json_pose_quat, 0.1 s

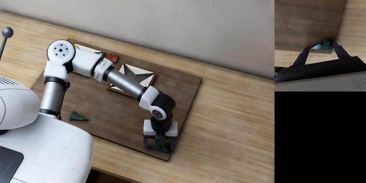R 541 -279 35, 0 1 -100, 28 -96 -1, 82. Base. Camera -225 -464 1279, 60 21 -77, 34 -94 1
{"arm": {"position": [0.541, -0.279, 0.035], "rotation": [0.003, -0.990, -0.141, 0.001], "gripper": 0.082}, "base": [0.000, 0.000, 0.000]}

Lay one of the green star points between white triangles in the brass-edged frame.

{"arm": {"position": [0.541, -0.279, 0.029], "rotation": [0.003, -0.990, -0.139, 0.001], "gripper": 0.063}}
